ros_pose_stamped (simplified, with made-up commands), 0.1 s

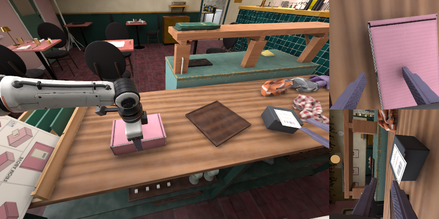R 345 -648 131, 98 -3 -19, -19 10 -98, 32. L 468 25 76, 17 0 -99, 98 1 17, 81. Base. Head -12 42. Camera 151 -18 510, 73 -16 -67, -21 -98 0
right_pose: {position: {x: 0.3452, y: -0.6483, z: 0.1310}, orientation: {x: -0.513, y: 0.577, z: -0.435, w: 0.463}}
right_gripper: {position: 0.0323}
left_pose: {position: {x: 0.4685, y: 0.0250, z: 0.0764}, orientation: {x: 0.699, y: 0.709, z: 0.062, w: 0.060}}
left_gripper: {position: 0.0807}
base: {forward: 0.0000, left: 0.0000, turn_left: 0.000}
head: {pan: -0.211, tilt: 0.734}

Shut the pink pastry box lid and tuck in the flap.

right_pose: {position: {x: 0.3463, y: -0.6474, z: 0.1307}, orientation: {x: -0.511, y: 0.579, z: -0.436, w: 0.463}}
left_pose: {position: {x: 0.4679, y: 0.0252, z: 0.0722}, orientation: {x: 0.700, y: 0.710, z: 0.057, w: 0.054}}
left_gripper: {position: 0.0806}
